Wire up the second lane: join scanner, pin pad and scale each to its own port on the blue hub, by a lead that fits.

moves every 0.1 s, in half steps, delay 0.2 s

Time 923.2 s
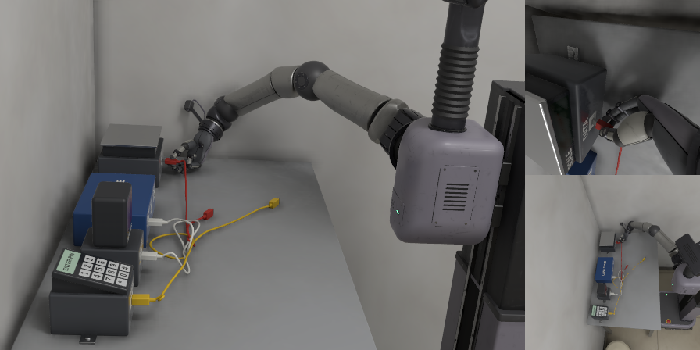C520 R454647673439504421498600508005t512530605i520548605m506548606r492536547e535589660

Rt505518493i498493497m498490495
Rt505520492i498492497
Rt505521491i498491496m499489494
Ri498491497
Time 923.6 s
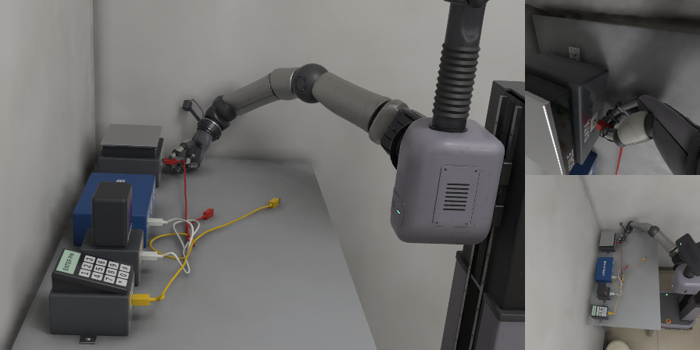C520 R454647673439505421498600508005t511531605i520548605m505548605r492536547e534591659

hold
hold
R495498496496504501500t506525489i498488495m498487493
R495498496494506502500t508537477i497481491m497481488
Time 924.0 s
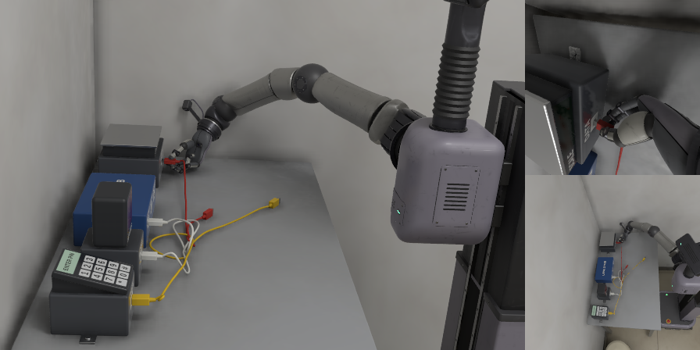C520 R454647673439505421498600508005t512531604i519548605m506548605r492536547e534591659

R494498495494504502500t510543470i496478488m497477485
Rt510543469i496478488
R491496494
R488494494i496477488m498477485
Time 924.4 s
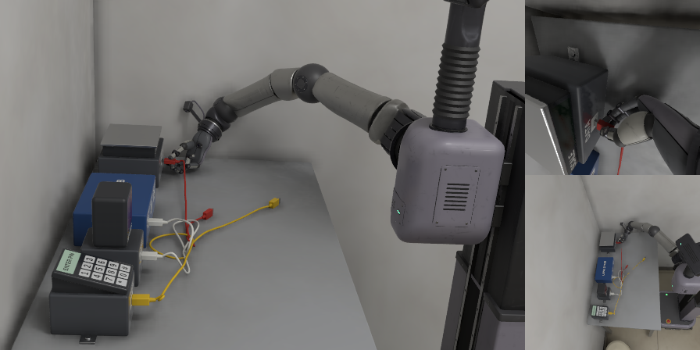C520 R453647672438502422497600505003t512532604i520548605m505548605r492536547e534591660

R484492492
R484492492
R484492492
hold
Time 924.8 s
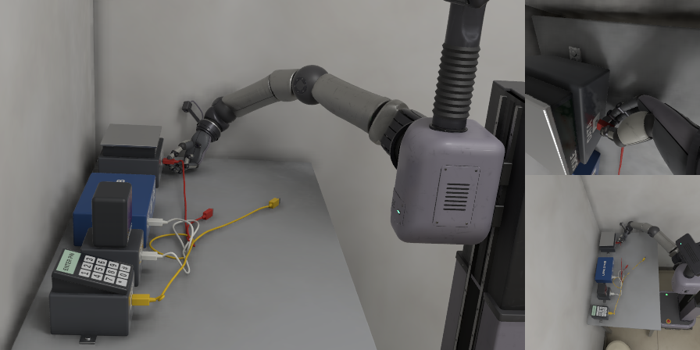C520 R453647672438502422498600505003t512532604i519548605m505548605r492536547e534592659

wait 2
R490494493
R487492492
R484492492
R483492490
